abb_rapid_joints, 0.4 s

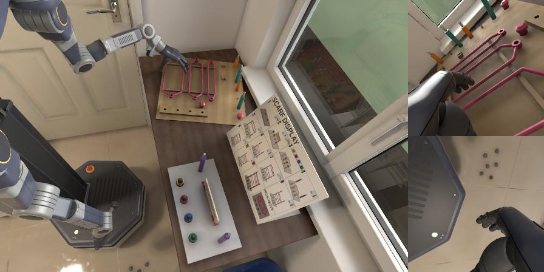R joints 74 0 -71 18 -14 -38 30, 66 -224 464, -81 12 -58, 50 -38 -78, 96, tips 15 -12 123, 21 106 124, 4 106 125, -13 107 122, -28 104 102. L joints 91 28 -56 73 53 -60 -51, 429 497 800, 7 -1 -100, -100 6 -7, 96, tips 15 17 121, 21 -111 122, 4 -111 123, -13 -111 119, -28 -107 100. Torso joints 636. Base. Camera 439 -406 1656, 13 51 -85, 99 -5 12
T_ROB_R: MoveAbsJ [73.7,0.5,-70.9,17.5,-13.6,-38.2,30.2], vmax, fine, tool0;
T_ROB_R: g_MoveTo 96.0;
T_ROB_R: Set_thumb [15.0,-12.1,123.1];
T_ROB_R: Set_index [21.1,105.7,124.2];
T_ROB_R: Set_middle [4.0,106.3,125.3];
T_ROB_R: Set_ring [-12.5,106.7,121.6];
T_ROB_R: Set_little [-28.2,104.4,102.2];
T_ROB_L: MoveAbsJ [90.7,27.6,-55.6,72.7,53.4,-60.3,-50.9], vmax, fine, tool0;
T_ROB_L: g_MoveTo 96.0;
T_ROB_L: Set_thumb [15.4,16.8,120.6];
T_ROB_L: Set_index [21.4,-110.6,121.8];
T_ROB_L: Set_middle [3.6,-110.9,122.7];
T_ROB_L: Set_ring [-12.7,-111.4,118.9];
T_ROB_L: Set_little [-27.8,-107.2,100.3];
Set_torso [635.6];
Set_base [0.0,0.0,0.0];

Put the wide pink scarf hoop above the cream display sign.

T_ROB_R: MoveAbsJ [73.6,0.5,-70.9,17.5,-13.5,-38.2,30.2], vmax, fine, tool0;
T_ROB_R: Set_thumb [14.9,-12.0,123.1];
T_ROB_L: MoveAbsJ [89.8,27.0,-55.4,69.4,53.7,-57.7,-53.4], vmax, fine, tool0;
T_ROB_L: Set_index [21.4,-110.6,121.4];
T_ROB_L: Set_middle [3.7,-111.0,122.6];
T_ROB_L: Set_little [-28.5,-110.0,98.1];
